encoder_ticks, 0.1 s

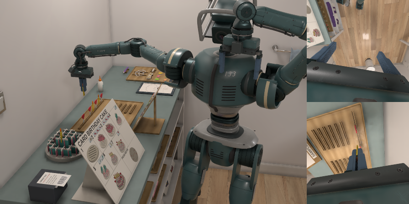R joints 82 118 -89 64 -85 86 -72, 79 -766 197, -1 0 -100, 31 -95 0, 3. L joints 159 35 -113 96 -34 106 -123, 313 161 540, 0 0 -100, 0 100 0, 110. Torso joints 480. Base. Camera 1517 576 1001, -77 -48 -42, -53 85 -1
2986,3394,1033,2781,1085,3032,1224,3,3861,2450,761,3140,1662,3254,650,110,480,0,0,2048

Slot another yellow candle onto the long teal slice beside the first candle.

2957,3371,1085,2841,1082,3054,1304,0,3861,2450,761,3140,1662,3254,651,110,480,0,0,2048
